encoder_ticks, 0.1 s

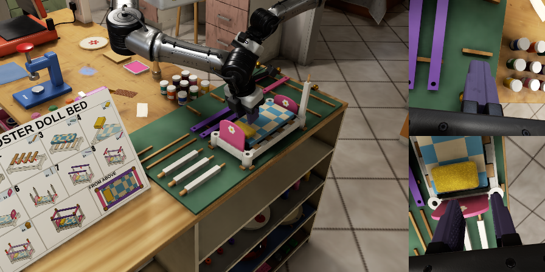R joints 79 34 -84 68 97 -79 -67, 643 -218 174, -4 28 -96, 99 15 0, 33. L joints 79 29 -103 119 78 -42 11, 374 -36 151, -9 -60 -79, -97 -12 21, 0. Torso joints 412. Base. Camera 1293 -849 817, -63 46 -63, 59 81 1
2944,2436,1088,2817,3150,1150,1284,33,2947,2374,880,3399,2936,1571,2173,0,412,0,0,2048

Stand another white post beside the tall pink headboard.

2968,2460,1036,2826,3081,1133,1288,33,2948,2374,880,3400,2936,1571,2174,0,411,0,0,2048
